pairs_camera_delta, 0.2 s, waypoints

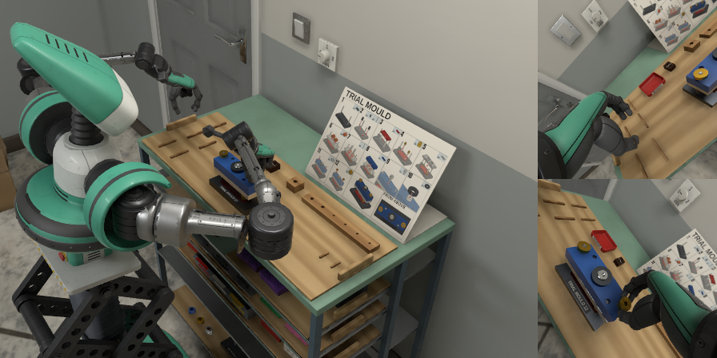R -43 -12 1646, 0 80 60, 46 -53 71, 20, tips 15 29 125, 24 65 125, 6 64 125, -10 42 56, -22 42 51. L -261 -222 1827, -1 79 61, -89 27 -36, 39, tips 15 -20 124, 23 -73 125, 6 -73 125, -10 -40 66, -22 -39 59. Base. Camera 1121, 0 -79 -61

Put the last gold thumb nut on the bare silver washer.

R: position x=+0 y=+2 z=+2 grip=-15 thumb thumb_x=+1 thumb_y=+10 thumb_z=-2 index index_x=-2 index_y=-5 index_z=-1 middle middle_x=+0 middle_y=-4 middle_z=-2 ring ring_x=+0 ring_y=-1 ring_z=+0 little little_x=+0 little_y=+0 little_z=+0 | L: position x=+0 y=+0 z=+0 grip=+1 thumb thumb_x=+0 thumb_y=+0 thumb_z=+0 index index_x=+0 index_y=+0 index_z=+0 middle middle_x=+0 middle_y=+0 middle_z=+0 ring ring_x=+0 ring_y=+0 ring_z=+0 little little_x=+0 little_y=+0 little_z=+0 | base forward=+0 left=+0 turn_left=+0.0
